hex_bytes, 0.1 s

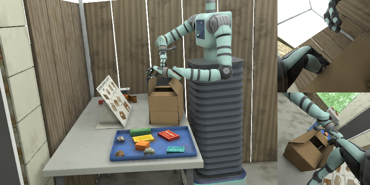R 150 347 1948, 0 100 0, -24 0 -97, 81, tips 13 -30 91, 18 109 91, 3 109 93. L 38 369 1832, -71 59 39, 51 81 -29, 0, tips 9 -39 100, 18 -37 103, 3 -44 106. Base. Camera 660, -2 25 97, 100 8 0

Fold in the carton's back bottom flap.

80080080080080080000080080080080080080080080080081984B7C67CB7FF7FDFFF800800800800800800800800800800800800
